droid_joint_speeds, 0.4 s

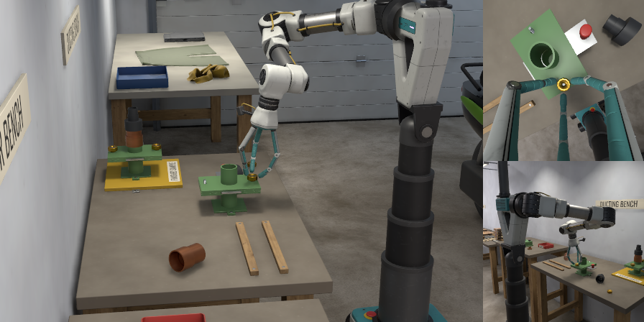R joints 80 37 -107 125 57 -78 -111, 487 -72 929, 20 -2 -98, -89 -42 -18, 35, tips 0 -24 199, 21 12 199, -21 12 199. Torso joints 476. Camera 921 1996 1707, -18 -93 -33, -98 19 0

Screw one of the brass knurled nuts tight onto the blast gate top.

[0.11, -0.04, -0.20, -0.02, -0.02, 0.16, -1.10, 0.80, 0.000, 0.000, 0.000, 0.000, 0.000, 0.000, 0.000, 0.000, 0.000, 0.000]
